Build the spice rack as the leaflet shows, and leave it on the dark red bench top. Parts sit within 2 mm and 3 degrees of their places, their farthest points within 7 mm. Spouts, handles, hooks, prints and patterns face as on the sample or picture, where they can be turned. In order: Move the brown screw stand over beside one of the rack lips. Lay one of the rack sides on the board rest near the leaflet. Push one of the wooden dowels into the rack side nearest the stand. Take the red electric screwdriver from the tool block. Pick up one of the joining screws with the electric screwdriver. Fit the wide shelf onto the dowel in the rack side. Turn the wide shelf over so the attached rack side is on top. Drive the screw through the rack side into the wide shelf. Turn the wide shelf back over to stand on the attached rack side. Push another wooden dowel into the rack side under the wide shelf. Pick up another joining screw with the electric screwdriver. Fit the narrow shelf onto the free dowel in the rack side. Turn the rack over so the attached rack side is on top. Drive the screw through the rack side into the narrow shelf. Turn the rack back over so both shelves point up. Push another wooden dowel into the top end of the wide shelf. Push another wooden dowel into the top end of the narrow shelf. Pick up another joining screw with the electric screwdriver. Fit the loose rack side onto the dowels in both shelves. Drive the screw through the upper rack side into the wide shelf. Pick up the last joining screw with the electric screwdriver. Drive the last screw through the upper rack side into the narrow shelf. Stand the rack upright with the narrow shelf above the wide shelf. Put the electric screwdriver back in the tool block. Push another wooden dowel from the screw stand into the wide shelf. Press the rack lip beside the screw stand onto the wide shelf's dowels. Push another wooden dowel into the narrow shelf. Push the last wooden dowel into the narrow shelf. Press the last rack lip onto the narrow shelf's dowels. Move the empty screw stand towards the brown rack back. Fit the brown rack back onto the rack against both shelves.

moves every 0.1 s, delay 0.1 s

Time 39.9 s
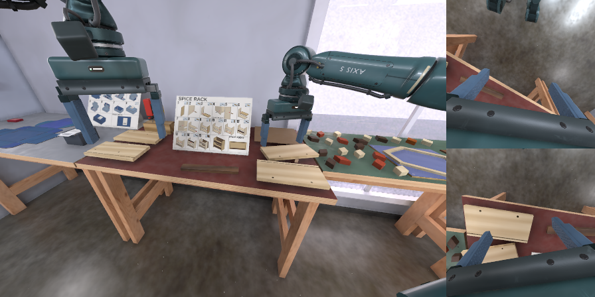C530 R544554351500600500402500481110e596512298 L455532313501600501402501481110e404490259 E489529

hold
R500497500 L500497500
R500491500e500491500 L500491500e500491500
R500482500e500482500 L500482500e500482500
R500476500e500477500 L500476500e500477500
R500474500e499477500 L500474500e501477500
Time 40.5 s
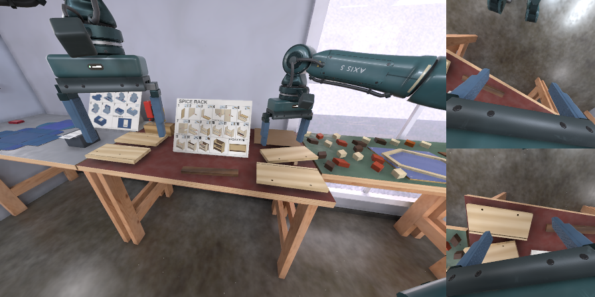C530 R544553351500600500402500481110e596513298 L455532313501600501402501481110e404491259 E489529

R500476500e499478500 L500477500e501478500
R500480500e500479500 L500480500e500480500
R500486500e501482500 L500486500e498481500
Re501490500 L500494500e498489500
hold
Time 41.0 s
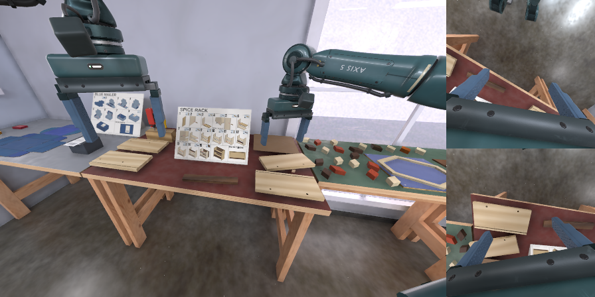C530 R544554351500600501402500481110e596513298 L455532313501600501402501481110e404491258 E489529

hold
hold
hold
B501500501
B507498506
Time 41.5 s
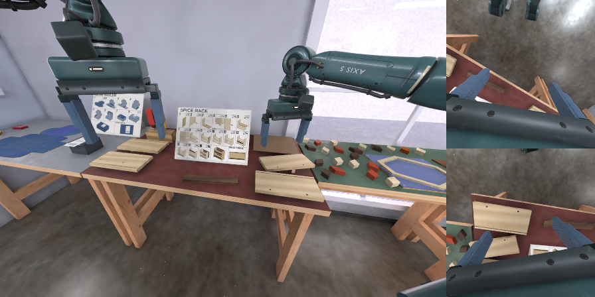C530 R544554351500600500402500481110e596512298 L455532313501600501402501481110e404490259 E489529

B517495516
B530492527
B540490537
B550489546
B557487553
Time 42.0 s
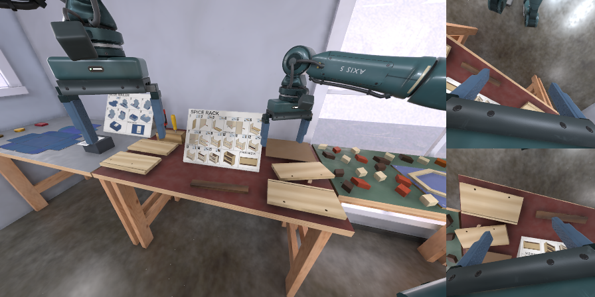C530 R544554351500600501402500481110e597512293 L455532313500600501402501481110e405490258 E489529

B561486556
B563486558
B563486558
B561486557
B556487552
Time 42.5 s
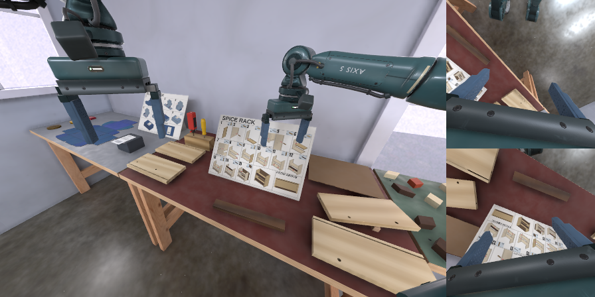C530 R544554351500600500402500481110e598512292 L455532313501600501402501481110e405490257 E489529

B550489546
B541491538
B530493528
B519495518
hold
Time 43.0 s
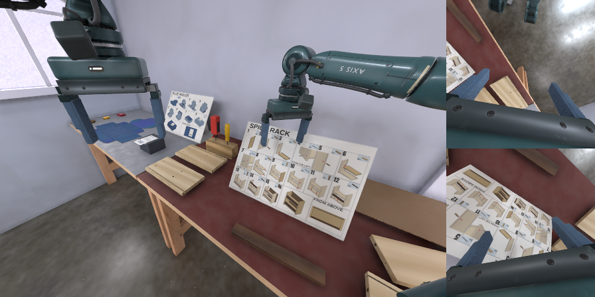C530 R544554351500600500402500481110e597512296 L455532313501600500402501481110e404490258 E489529

hold
hold
hold
hold
hold
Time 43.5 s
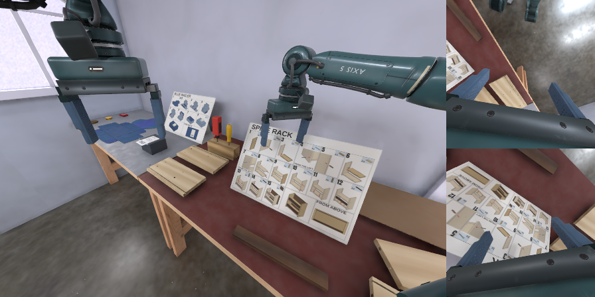C530 R544554351500600500402500481110e596512298 L455532313501600501402501481110e404490258 E489529

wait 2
R499500500500500501500
R497501501500501502500
R494501501500502504500
R491501502501503507500
R488501503501504510500
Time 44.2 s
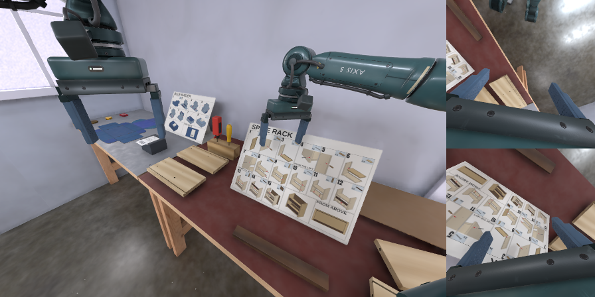C530 R543554351495600501402495483110e597513298 L455532313501600501402501481110e404490258 E489529

R486500503500505513500e506503497
R483499504500506515500e506502497
R480497506501507517500e507505497
R478495507500509520500e508507497
R477491508499511522500e510508496
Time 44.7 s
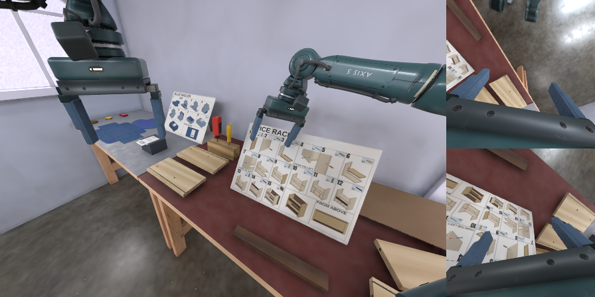C530 R535554353472596503404473492110e600515297 L455532313501600501402501481110e404490258 E489529

R477486510499513524500e510508496
R478481513498515526500e511509495
R480476516497517529500e512511494
R485471519496518531500e513511493
R490466522495520532500e513511492
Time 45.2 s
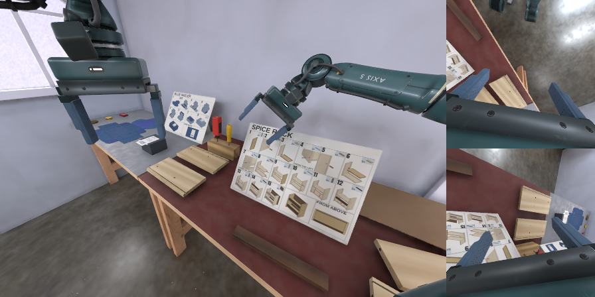C530 R523545359434574513428433516110e605520295 L455533313501600501402501481110e404490258 E489529

R497462525494522533500e513512492
R506459529492523535500e513513492
R517458533491524536500e513513491
R529458536490526537500e514512488
R542461537488527538500e514514488
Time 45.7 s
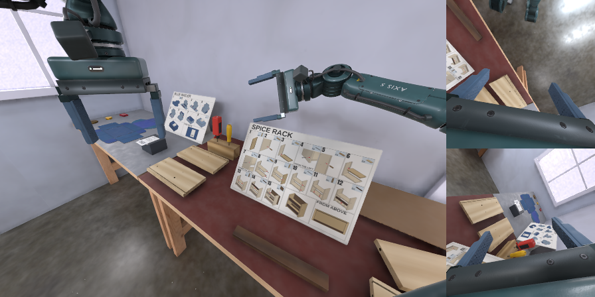C530 R525522376412520543502411546110e613527289 L455532313501600501402501481110e404490258 E489529

R555466538487528539500e514514487
R567473537487529540500e513513487
R575481533487530540500
R581489527487530539500
R582494518489529536500
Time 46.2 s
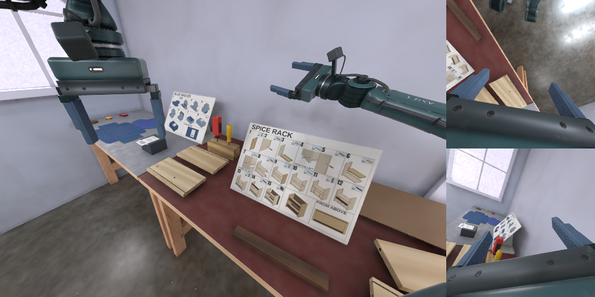C530 R559507395448481583580456541110e620534282 L455533313501600501402501481110e404490258 E489529

R576493508492528531500e509510487
R565491498494527525500e507511490
R554491490495525519500e505509493
R547492484494523515500e504509495
R542495480491521515500e503507496
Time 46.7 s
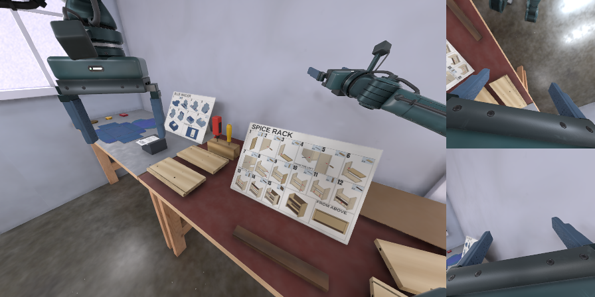C530 R593504396499480598600503501110e623538277 L455532313501600501402501481110e404490258 E489529

R540498478489519521500e501503499
R536495480489515533500
R525491486491510546500
R511487491493506554500
R499491494493503557500
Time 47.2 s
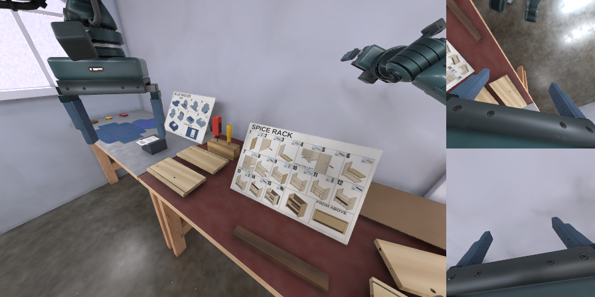C530 R613500386531513594575558468110e622536280 L455532313501600501402501481110e404490258 E489529

R491501495491502555500
R486514495487501550500
R485528495483501545500
R486540494479502540500e496498505
R488547491477503534500e499501502
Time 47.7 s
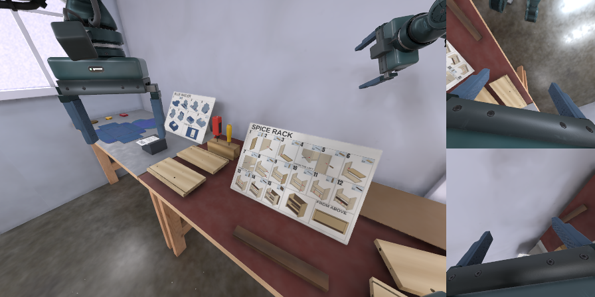C530 R607507383502553585499585447110e617533286 L455532313501600501402501481110e404490258 E489529

R490547488476503531500e500504501
R491545486477504527500
R492540484478504524500
R493534484479503522500
R493528484481503519500
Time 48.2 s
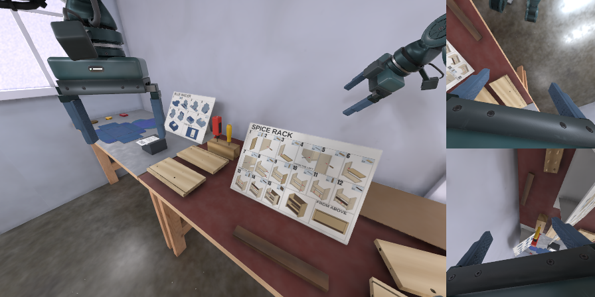C530 R602529377474576560461549422110e617536286 L455532313501600501402501481110e404490258 E489529

R494522485483503516500
R495517487486502513500
R496513489488502511500
R497509491490502508500
R498506493493501506500
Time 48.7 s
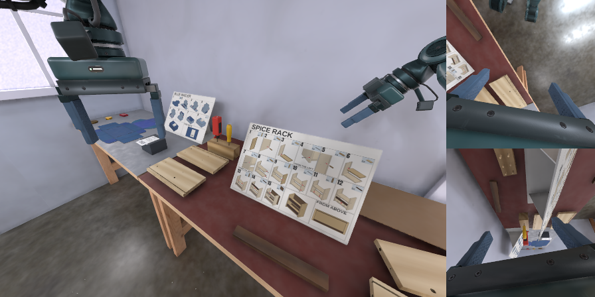C530 R599540369453579538448510415110e618539286 L455532313501600501402501481110e404490258 E489529

R498504495496500504500
R499502498498500502500
R500501500
R500500500
hold
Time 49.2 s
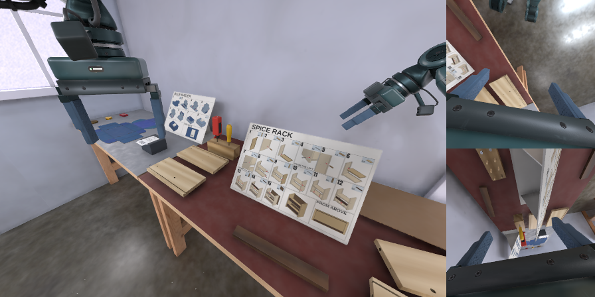C530 R599542367448579533447500415110e618539286 L455532313501600501402501481110e404490258 E489529

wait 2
R504506506500500500468
R509514512
R514524520
R517531525e487500516
R515538523e489503512
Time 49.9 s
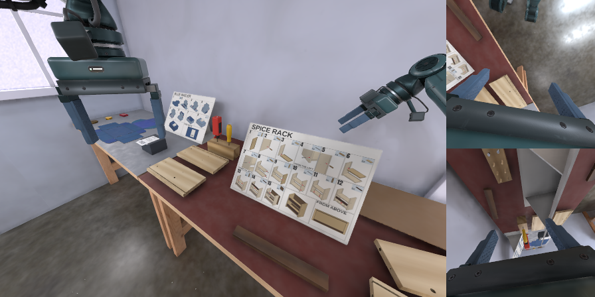C530 R604551375448579532447500415080e614539291 L455532313501600501402501481110e404490258 E489529

R511543517
R507549509
R504552504
R502552502
R501552502500501501500
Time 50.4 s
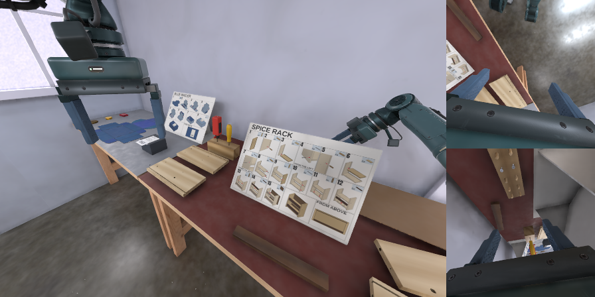C530 R607578380448579533447500415078e614549292 L455532313501600501402501481110e404490258 E489529

R502552502
R502550502
R501543502
R501537501
R500526501e497506502
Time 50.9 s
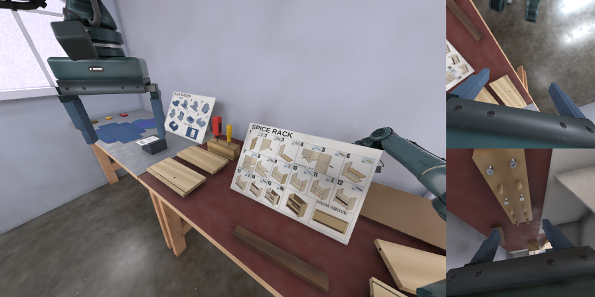C530 R608601381447578533446499416078e613557292 L455532313501600501402501481110e404490258 E489529

R500515500
R500507500
hold
hold
hold
R500502500
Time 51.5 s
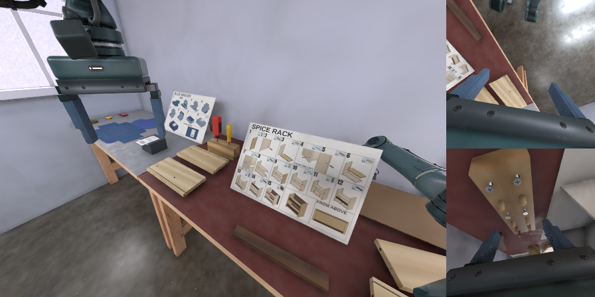C530 R608607381447578533446499416078e612559292 L455532313501600501402501481110e404490258 E489529

R500506500
R499510500501500500500
R498513500501500500496
R499514500
R500515500
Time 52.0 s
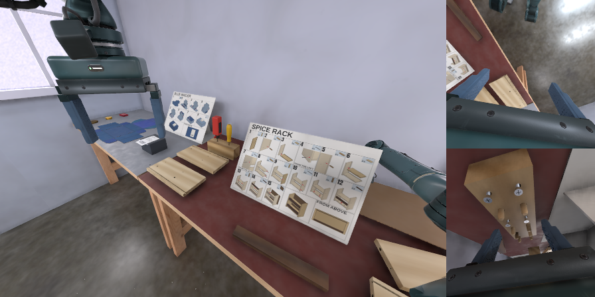C530 R608611381447578534446500416074e612560292 L455532313501600501402501481110e404490258 E489529

R500514500
R500513500
R500509500
R500506500
hold
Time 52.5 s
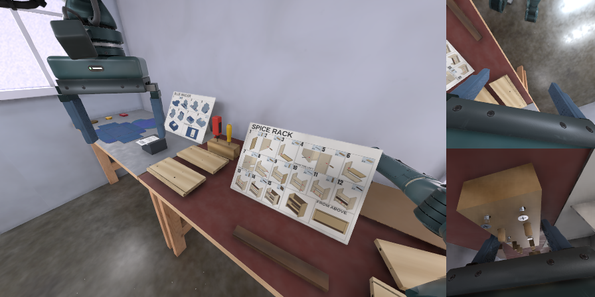C530 R608618381447578534446500416074e610563293 L455532313501600501402501481110e404490258 E489529

R500501500
R500500500500500500460
R500500500500500500460
R500500500500500500460
R500500500500500500460
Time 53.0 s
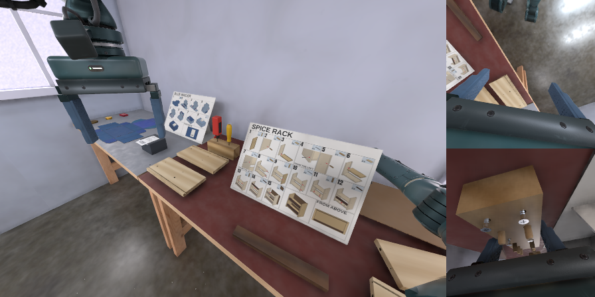C530 R608618381447578534446500416060e610564294 L455532313501600501402501481110e404490258 E489529

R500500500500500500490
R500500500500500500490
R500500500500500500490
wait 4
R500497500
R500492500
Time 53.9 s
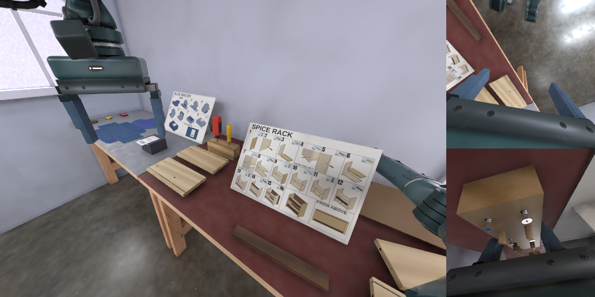C530 R607618381447578534446500416060e610564294 L455532313501600501402501481110e404490258 E489529

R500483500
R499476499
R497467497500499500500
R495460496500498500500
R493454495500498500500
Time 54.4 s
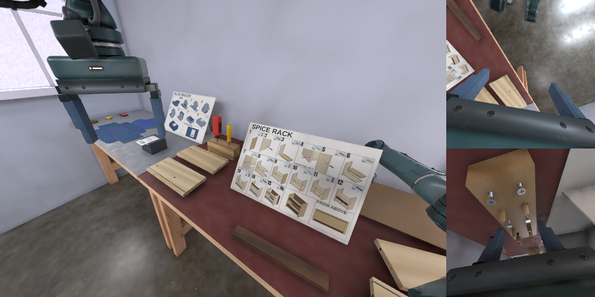C530 R607606381447578533447500415060e614558290 L455532313501600501402501481110e404490258 E489529

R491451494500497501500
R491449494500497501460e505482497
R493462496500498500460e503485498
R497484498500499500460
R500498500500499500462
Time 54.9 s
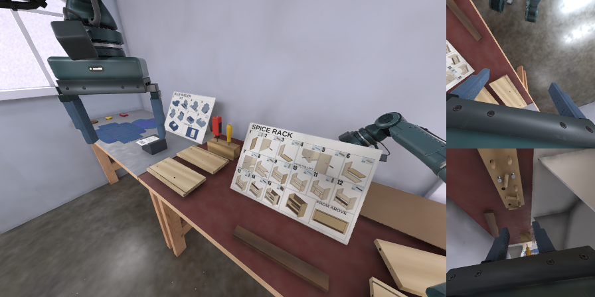C530 R603583378446578532450501413034e617551288 L455532313501600501402501481110e404490259 E489529

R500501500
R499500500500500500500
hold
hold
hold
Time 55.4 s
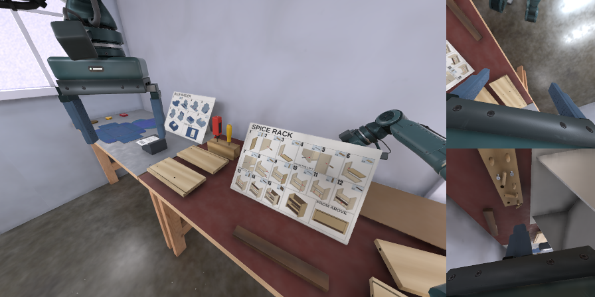C530 R603583378446578531451501413000e617551288 L455532313501600501402501481110e404490258 E489529

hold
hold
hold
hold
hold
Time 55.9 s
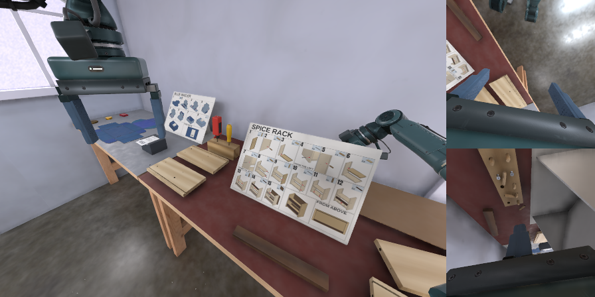C530 R603583378446578531451501413000e617551288 L455532313501600501402501481110e404490258 E489529

hold
hold
R501503500500500500540
R502508501500501500540
R503514502500502500540
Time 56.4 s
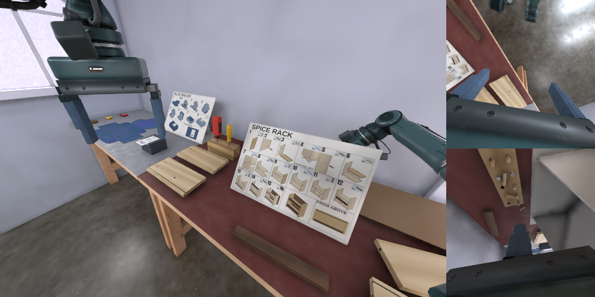C530 R603584378446578531451501413002e617552288 L455532313501600501402501481110e404490258 E489529

R504518502500502500540
R505521502500502500540
R505522502500502500540
R505521503500502500540
R504520502500502500536
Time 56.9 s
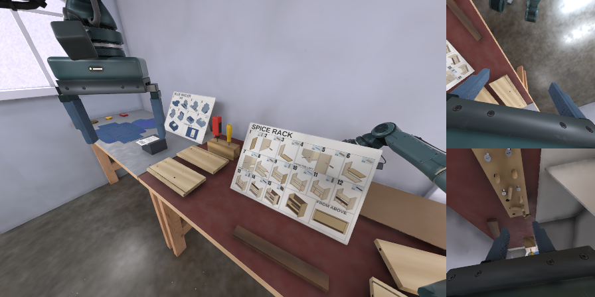C530 R606596379447578533447500415052e616556288 L455532313501600501402501481110e404490258 E489529

R502518501
R501515500
R501514500
R501513500
R500511500
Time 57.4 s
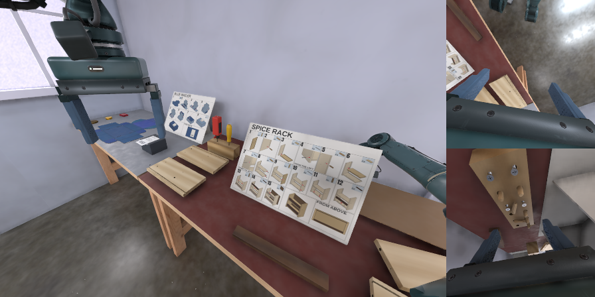C530 R606603380447578534446500416079e616558288 L455532313501600501402501481110e404490258 E489529

R500508501
hold
R500502500
hold
hold
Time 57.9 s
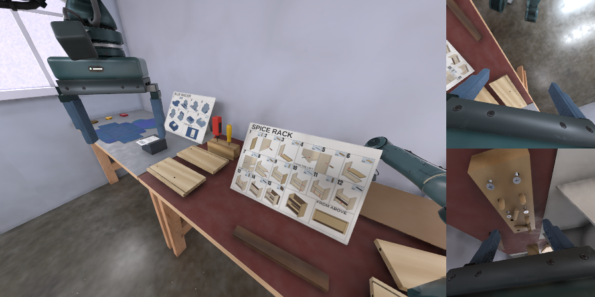C530 R606606380447578534446500416079e615560289 L455532313501600501402501481110e404490258 E489529

hold
R500502500
R500506500
R500510500
R500513500500501500496
R500515500
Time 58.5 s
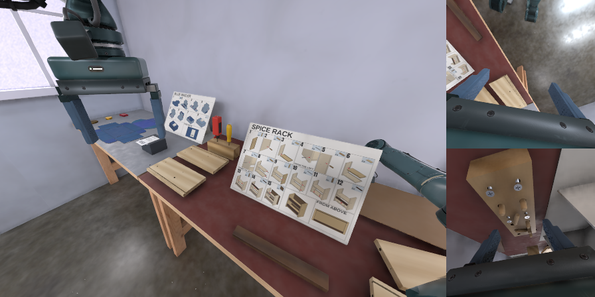C530 R606610380448578534446500416076e614561289 L455532313501600501402501481110e404490258 E489529

R500515500
R500514500
R500513500
R500510500
R500507500
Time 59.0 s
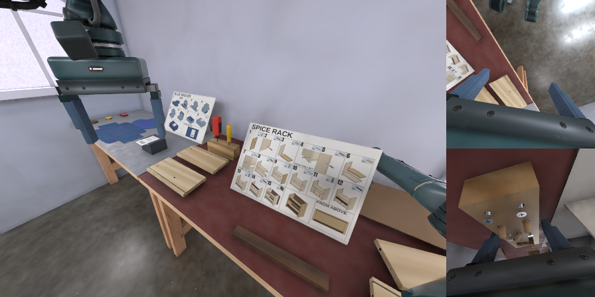C530 R606617380448578534445500416075e613564290 L455532313501600501402501481110e404490258 E489529

hold
hold
R500500500500500500460
R500500500500500500460
R500500500500500500460
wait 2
R500500500500500500460
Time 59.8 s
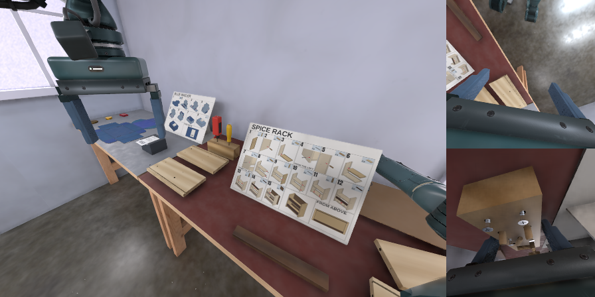C530 R606618380448578535445501416071e613564290 L455532313501600501402501481110e404490258 E489529

R500500500500500500460
R500500500500500500490
R500500500500500500490
R500500500500500500490
hold
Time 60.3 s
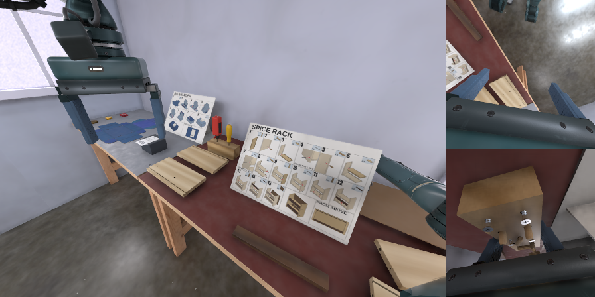C530 R606618380448578535445500416060e613564290 L455532313501600501402501481110e404490258 E489529

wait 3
R500499500
R500497500
R501494499
R502492499
R504491498
R505491496
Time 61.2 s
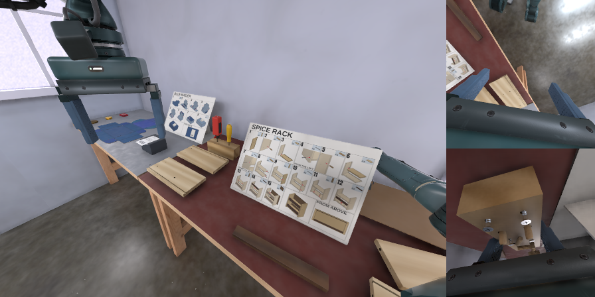C530 R607616379448578534445500416060e614563289 L455532313501600501402501481110e404490258 E489529

R507491495
R507493495
R506494496
R503496497
hold
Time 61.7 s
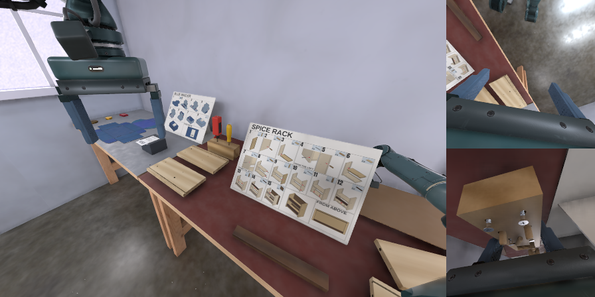C530 R610612377448578535445501416060e616562287 L455532313501600501402501481110e404490258 E489529

hold
hold
R502498498e502496498
R504496497e503495496
R507493495e504496494
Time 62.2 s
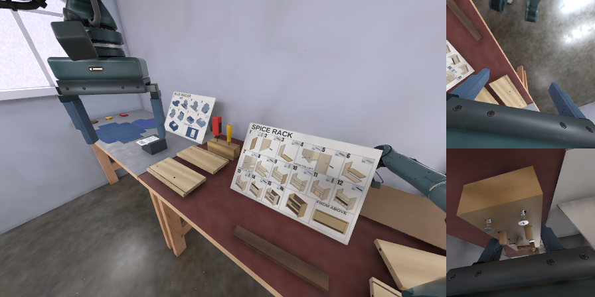C530 R611612376448578535445501416060e617561286 L455533313501600501402501481110e404490258 E489529

R509493493e505495493
R512492491500501500500
R514492490
R515493488
R516494487
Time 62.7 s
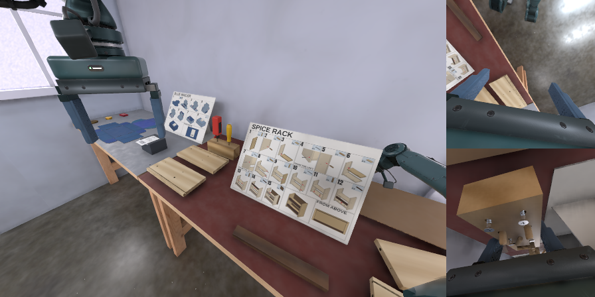C530 R618608371448578535445501417060e620558282 L455532313501600501402501481110e404490258 E489529

R517494486
R517494486
R517494486
R516495487
R515496488
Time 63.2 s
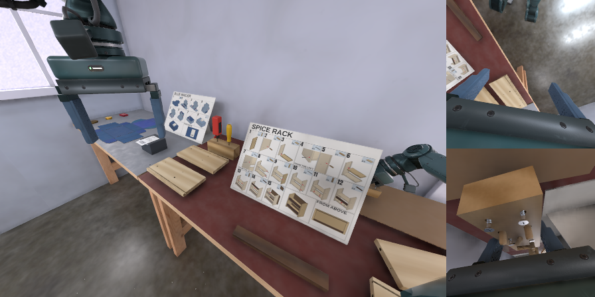C530 R626605365448578535445501417060e623556278 L455532313501600501402501481110e404490258 E489529

R513497490
R509498493
R506498495
hold
R501499499
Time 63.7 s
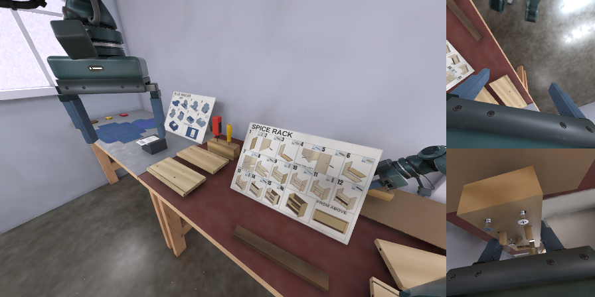C530 R631604361448578535445501417060e624555275 L455532313501600501402501481110e404490258 E489529

hold
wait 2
B500502498
B500506494
B499510489
B499514485
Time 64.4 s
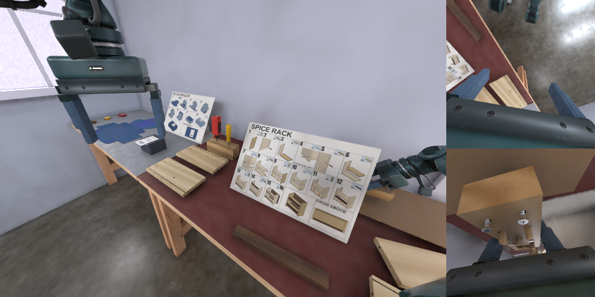C530 R631605360448578535445501417060e624555276 L455532313500600501402501481110e404490258 E489529

R500499500501500500500 B498518481
B498521477
B498525474
B499528470
B498531467
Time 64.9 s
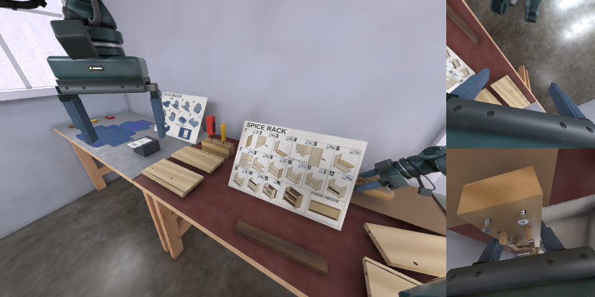C530 R631605361448578536445501417060e625555277 L455532313500600501402500481110e405490258 E489529

B498533465
B498535462
B498536461
B498537460
B498538459
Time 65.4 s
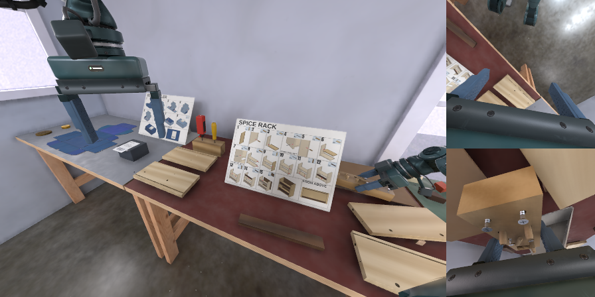C530 R631604361448578536445501417060e624555275 L455532313500600501402501481110e404490258 E489529

B498539459
B498538459
B498538460
B498537461
B498535463
